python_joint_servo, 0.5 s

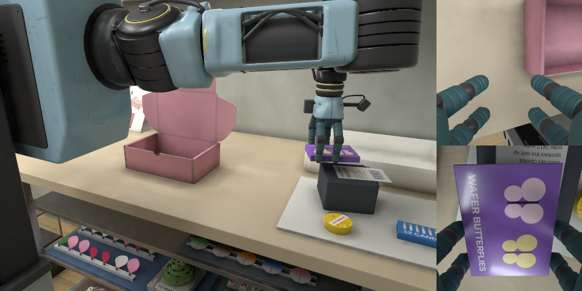R joints 117 79 -123 100 -87 83 1, 443 -433 979, 1 -2 -100, -95 -32 0, 79, tips 19 -48 131, 19 47 131, -19 48 132, -19 -47 131. L joints 120 86 -118 132 -77 71 -49, 379 235 1025, 12 -34 -93, -6 -94 34, 39, tips 19 28 131, 19 -27 131, -19 -28 131, -19 28 131. Torso joints 726. Base. Camera -280 -494 1223, 85 40 -33, 43 -90 1
right.servo_j([2.049, 1.377, -2.151, 1.739, -1.520, 1.446, 0.010])
right.gripper.move(0.079)
right.move_thumb(0.019, -0.048, 0.131)
right.move_index(0.019, 0.047, 0.131)
right.move_middle(-0.019, 0.048, 0.132)
right.move_ring(-0.019, -0.047, 0.131)
left.servo_j([2.100, 1.495, -2.052, 2.296, -1.349, 1.244, -0.849])
left.gripper.move(0.039)
left.move_thumb(0.019, 0.028, 0.131)
left.move_index(0.019, -0.027, 0.131)
left.move_middle(-0.019, -0.028, 0.131)
left.move_ring(-0.019, 0.028, 0.131)
torso.move(0.726)
base.move(0.000, 0.000, 0.000)

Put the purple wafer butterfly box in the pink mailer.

right.servo_j([2.017, 1.117, -2.127, 2.008, -1.465, 1.357, 0.606])
right.gripper.move(0.064)
right.move_thumb(0.019, -0.043, 0.132)
right.move_index(0.019, 0.037, 0.132)
right.move_middle(-0.019, 0.039, 0.132)
right.move_ring(-0.019, -0.038, 0.132)
left.servo_j([2.101, 1.496, -2.052, 2.296, -1.348, 1.244, -0.849])
left.move_index(0.019, -0.028, 0.131)
